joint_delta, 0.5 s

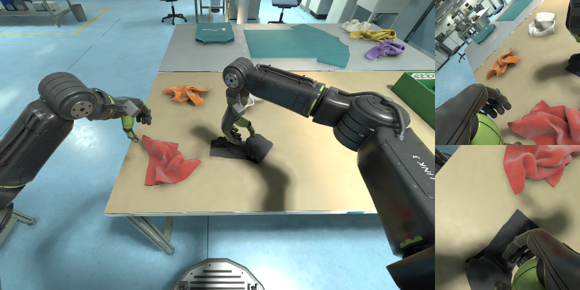R joints 84 15 -86 71 82 -92 -31, 515 -93 877, -4 -63 -78, 5 78 -63, 36, tips 15 22 124, 21 73 125, 4 73 125, -13 73 122, -28 75 109. L joints 45 49 -31 121 51 -90 33, 483 228 948, 4 0 -100, -97 22 -4, 54, tips 15 -12 124, 21 -81 125, 4 -81 125, -13 -82 122, -28 -84 109. Torso joints 369. Base. Head 0 50. Camera 100 1 1333, 64 0 -77, 0 -100 0

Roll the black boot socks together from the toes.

R460652589621565613501503t500498500i500501500m500502500r500502500l500502500 L500501501500501501499501t501500500i500500500m500500500r500500500l500500500 B500500500
